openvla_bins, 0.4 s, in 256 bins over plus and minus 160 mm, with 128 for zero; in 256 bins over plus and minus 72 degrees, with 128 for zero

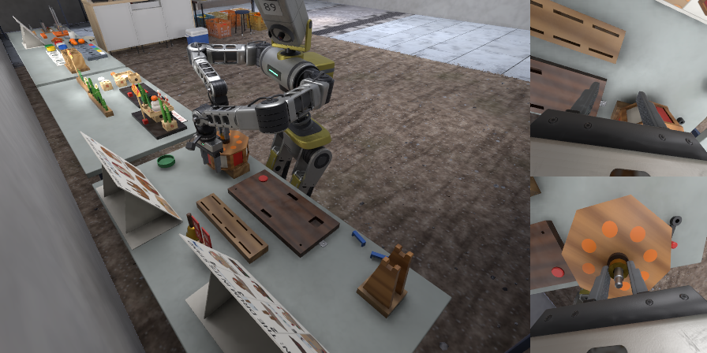R -178 -183 1245, 2 77 63, -64 -47 60, 31. L -203 -44 1088, 1 77 63, -71 -44 55, 66. Base. Camera 800, -1 -78 -63

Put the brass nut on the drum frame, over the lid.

129 129 130 129 170 162 49 128 128 128 128 128 128 154 128 128 128
